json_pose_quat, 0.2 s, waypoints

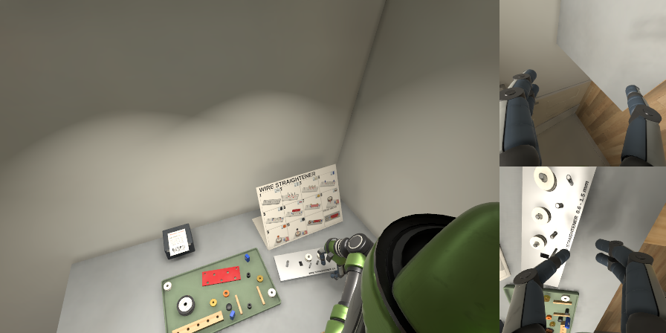R 337 -541 894, 0 0 -100, -100 -9 0, 38, tips 0 -28 146, 12 27 147, -12 27 147. L 401 276 1037, 73 13 -67, -66 -12 -74, 126, tips 0 75 145, 12 -74 147, -12 -74 147. Base. Camera 105 -45 1771, 67 -39 -63, -51 -86 0
{"right": {"position": [0.337, -0.541, 0.894], "rotation": [0.000, -0.737, 0.676, 0.000], "gripper": 0.038, "thumb": [0.000, -0.028, 0.146], "index": [0.012, 0.027, 0.147], "middle": [-0.012, 0.027, 0.147]}, "left": {"position": [0.401, 0.276, 1.037], "rotation": [0.310, -0.700, 0.589, -0.261], "gripper": 0.126, "thumb": [0.000, 0.075, 0.145], "index": [0.012, -0.074, 0.147], "middle": [-0.012, -0.074, 0.147]}, "base": [0.000, 0.000, 0.000]}

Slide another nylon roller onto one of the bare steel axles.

{"right": {"position": [0.337, -0.543, 0.893], "rotation": [0.001, -0.737, 0.675, 0.001], "gripper": 0.037}, "left": {"position": [0.401, 0.274, 1.038], "rotation": [0.311, -0.699, 0.589, -0.261]}, "base": [0.001, 0.016, 0.024]}
